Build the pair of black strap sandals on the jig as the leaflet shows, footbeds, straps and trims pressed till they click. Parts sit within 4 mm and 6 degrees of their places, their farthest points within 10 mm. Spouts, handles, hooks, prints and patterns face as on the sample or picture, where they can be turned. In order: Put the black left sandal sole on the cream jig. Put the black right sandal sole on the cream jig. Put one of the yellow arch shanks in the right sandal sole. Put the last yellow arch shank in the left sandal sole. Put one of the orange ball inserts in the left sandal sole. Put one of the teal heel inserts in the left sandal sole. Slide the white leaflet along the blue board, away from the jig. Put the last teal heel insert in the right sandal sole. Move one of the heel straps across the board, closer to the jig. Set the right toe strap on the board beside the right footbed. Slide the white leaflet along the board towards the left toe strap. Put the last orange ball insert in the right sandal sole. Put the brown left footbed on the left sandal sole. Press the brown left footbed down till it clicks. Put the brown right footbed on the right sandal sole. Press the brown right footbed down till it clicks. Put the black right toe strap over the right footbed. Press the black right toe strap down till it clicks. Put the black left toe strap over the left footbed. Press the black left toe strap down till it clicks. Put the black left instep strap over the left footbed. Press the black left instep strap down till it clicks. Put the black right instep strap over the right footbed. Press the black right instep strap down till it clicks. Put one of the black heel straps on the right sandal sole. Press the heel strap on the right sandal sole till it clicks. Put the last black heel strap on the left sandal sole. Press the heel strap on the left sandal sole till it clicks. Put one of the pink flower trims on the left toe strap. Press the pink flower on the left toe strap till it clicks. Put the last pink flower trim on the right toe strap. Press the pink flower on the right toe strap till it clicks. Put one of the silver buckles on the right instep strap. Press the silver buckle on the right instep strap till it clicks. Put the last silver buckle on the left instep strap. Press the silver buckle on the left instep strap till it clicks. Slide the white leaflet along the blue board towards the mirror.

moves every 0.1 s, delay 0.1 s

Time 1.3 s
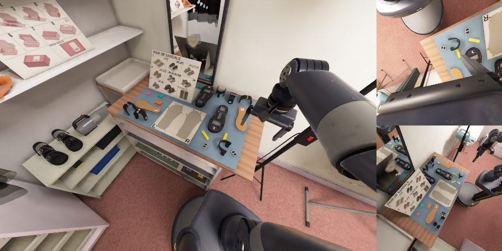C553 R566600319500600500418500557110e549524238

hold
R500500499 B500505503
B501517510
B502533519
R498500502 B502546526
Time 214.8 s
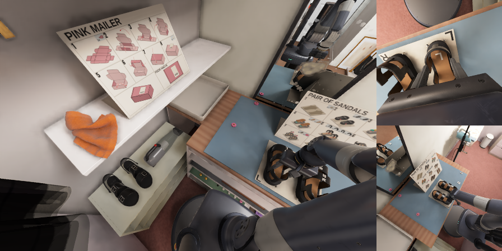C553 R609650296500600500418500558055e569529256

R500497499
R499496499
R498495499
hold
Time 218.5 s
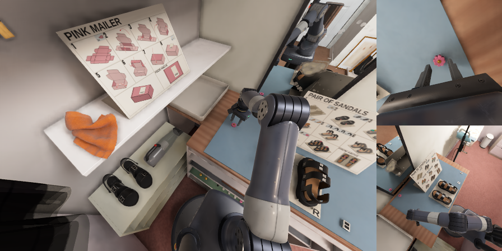C553 R577667380500600500436500577042e563564309

R500508499501501501500
R501516499
R501516498
R500511499
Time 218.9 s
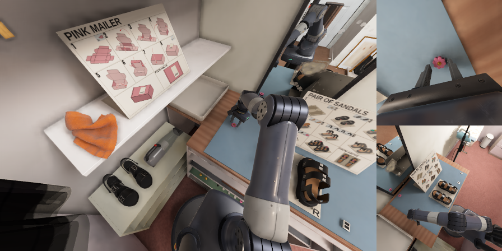C553 R577672380499600501436499577042e564567310

R500505499
R500501499
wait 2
R500499498500500500460
R500499498500500500460
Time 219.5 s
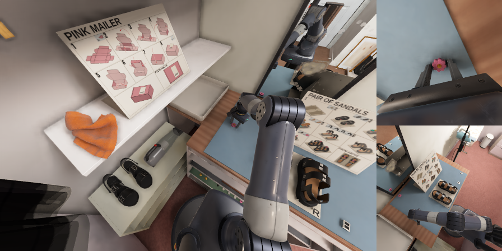C553 R577674380499600500436499577042e564568311

R500499499500500500460
R500499499500500500467
hold
hold
R503493495
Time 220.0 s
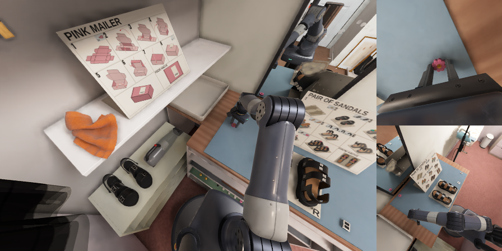C553 R577674380500600500436499577032e564568311

R508482490
R518473480500501500500
R530469467500503500500
R538469458500503500500
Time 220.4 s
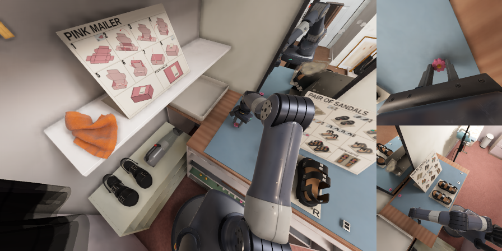C553 R583666374500600500437499578032e567558303

R540472454500503500500
R542474452500503500500
R542476452499503500500
R543478452499503500500
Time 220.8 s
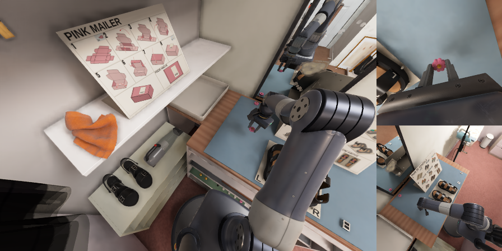C553 R600654355499600501441498581032e574546289

R544480451499503500500
R543483451500503499500
R542488452500503499500
R536495459
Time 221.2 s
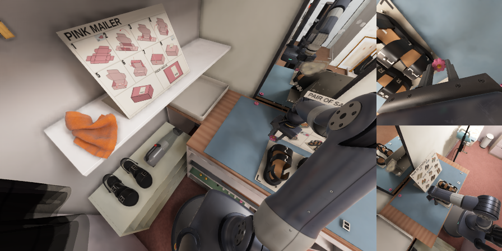C553 R619646335500600501445499583032e580540275

R525503472499501500500
R514506484499501500500
hold
R501501498
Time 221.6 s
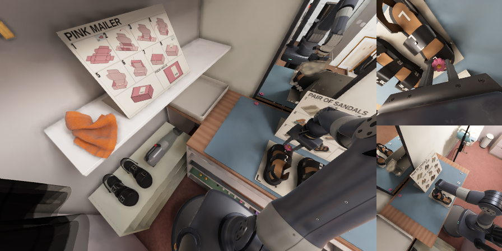C553 R629647324499600500446499584032e583540273

R499500500
hold
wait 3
R499500500
hold
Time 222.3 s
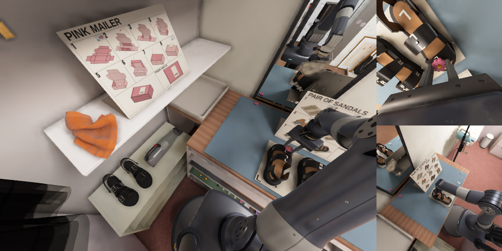C553 R629647324500600500446499584032e583540273

hold
R500499499
hold
R500501499
R500504500500501499500
R500506500
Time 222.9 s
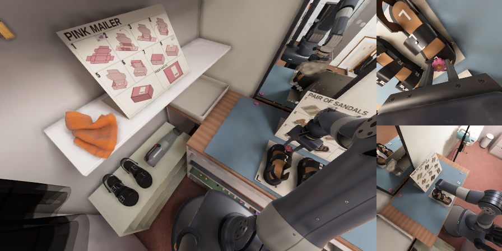C553 R629648324500600500446500584032e583540273

R500506499
R500505499
R500503499
hold
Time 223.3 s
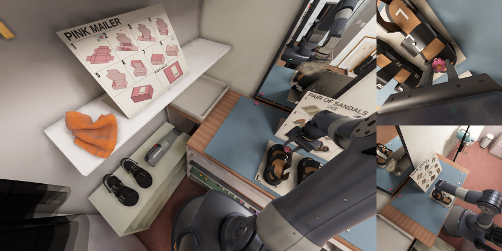C553 R629651324500600500447500585032e584541274

R500500499
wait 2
R500500499500500500510
R500500499500500500508
hold
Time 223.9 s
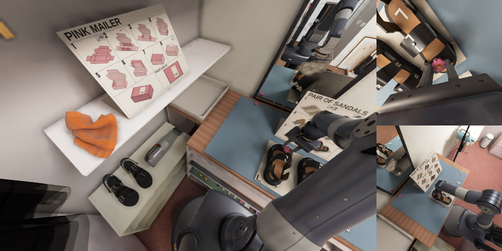C553 R629651324500600500447500585040e584541274

hold
R500498500
R500494499
R499491499
R499490499
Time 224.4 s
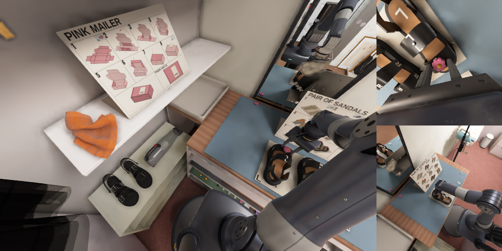C553 R629649324500600500447500585040e583540273

R500493500
hold
R500499499
hold
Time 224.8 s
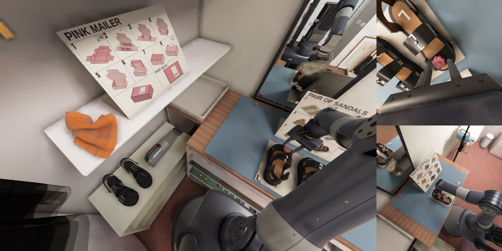C553 R629647324500600500447500585040e583540273

hold
R499500499500500500475
hold
hold
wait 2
